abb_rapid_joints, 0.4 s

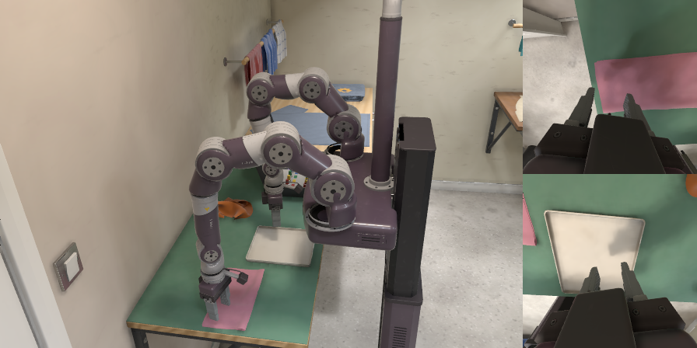R joints -3 38 44 110 0 -11 -14, 298 -175 95, -1 0 -100, 29 -96 0, 41. L joints 13 49 39 90 16 4 -42, 375 257 58, -2 -3 -100, -23 -97 3, 55. Torso joints 904. Base. Camera -45 1204 1040, 24 -85 -47, -97 -24 -6
T_ROB_R: MoveAbsJ [-3.3,37.6,44.3,109.8,0.3,-11.3,-13.9], vmax, fine, tool0;
T_ROB_R: g_MoveTo 40.7;
T_ROB_L: MoveAbsJ [12.9,49.5,38.6,89.5,15.7,4.1,-42.0], vmax, fine, tool0;
T_ROB_L: g_MoveTo 54.6;
Set_torso [904.0];
Set_base [0.0,0.0,0.0];

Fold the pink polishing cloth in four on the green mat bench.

T_ROB_R: MoveAbsJ [3.9,37.6,48.2,112.0,1.0,-17.1,-8.3], vmax, fine, tool0;
T_ROB_L: MoveAbsJ [13.2,45.2,54.9,77.4,30.9,3.3,-44.0], vmax, fine, tool0;
